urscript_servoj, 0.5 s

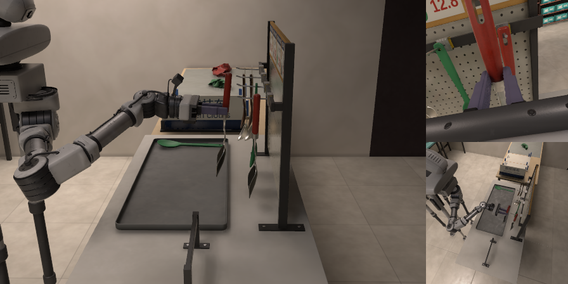R joints 76 83 -71 128 25 -58 -117, 817 -94 320, 100 -1 -8, -1 -100 0, 20. Torso joints 619. Base. Camera 841 -1394 686, -4 94 -34, 100 4 -1
servoj([1.3187, 1.4421, -1.2384, 2.2415, 0.4323, -1.0045, -2.0357])
rq_move(209)
set_torso([0.619])
set_base([0.000, 0.000, 0.0000])

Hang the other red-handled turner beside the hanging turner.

servoj([1.3600, 1.3876, -1.2928, 2.2163, 0.3853, -0.9250, -2.0588])
rq_move(255)
set_base([0.000, 0.000, -0.0001])
